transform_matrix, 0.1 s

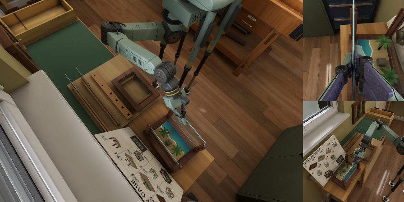R 542 437 185, 3 72 -70, 100 -5 -1, 2. Base. Camera 833 483 894, -30 -27 -91, -77 64 7
matrix: 0.041 0.999 0.032 0.542 0.696 -0.051 0.716 0.437 0.716 -0.007 -0.698 0.185; gripper: 0.002
base: 0.000 0.000 0.000

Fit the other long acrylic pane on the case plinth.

matrix: 0.044 0.999 0.031 0.541 0.696 -0.053 0.716 0.437 0.717 -0.010 -0.698 0.156; gripper: 0.000
